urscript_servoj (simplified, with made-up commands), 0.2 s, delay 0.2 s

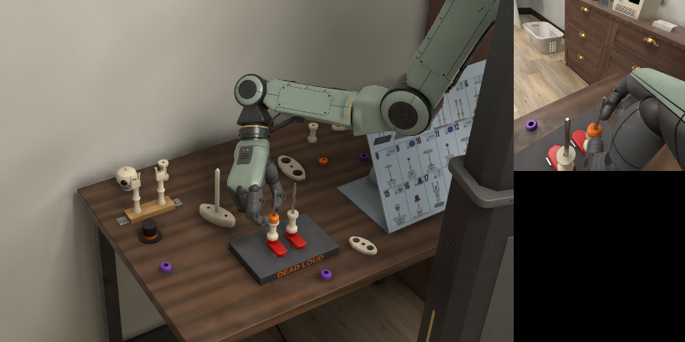R joints -46 11 71 39 -103 -80, 226 330 97, -30 -28 -91, -71 70 1, 18, tips 23 29 129, 24 80 130, 8 53 82, -13 49 73. Torso joints 775. Base. Camera -1049 776 1216, 76 -25 -60, -28 -96 3
servoj([-0.7958, 0.1955, 1.2466, 0.6807, -1.8020, -1.3915])
rq_move(216)
set_thumb([0.023, 0.029, 0.129])
set_index([0.024, 0.080, 0.130])
set_middle([0.008, 0.053, 0.082])
set_ring([-0.013, 0.049, 0.073])
set_torso([0.775])
set_base([0.000, 0.000, 0.0000])

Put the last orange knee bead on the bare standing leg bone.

servoj([-0.7326, 0.1797, 1.3223, 0.7143, -1.7785, -1.2637])
rq_move(213)
set_thumb([0.023, 0.029, 0.128])
set_index([0.023, 0.083, 0.130])
set_middle([0.008, 0.053, 0.089])
set_ring([-0.013, 0.048, 0.079])
